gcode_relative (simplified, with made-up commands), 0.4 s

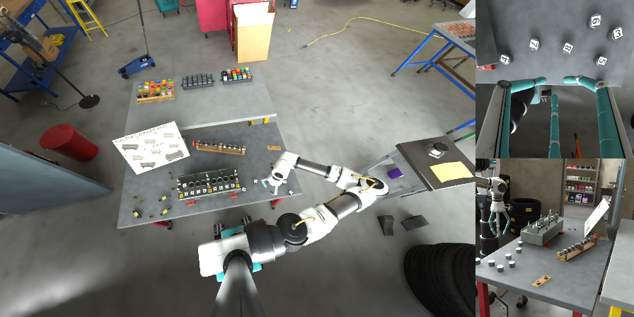R 296 -297 127, 0 2 -100, -53 -85 -2, 42, tips 0 -27 199, 24 14 199, -24 14 200. Base. Camera 42 -25 1143, 45 -10 -89, -23 -97 0

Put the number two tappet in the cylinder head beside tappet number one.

G91 G1 X-26.4 Y-97.0 Z-29.8 A-0.4 B-0.3 C5.0 S41.6
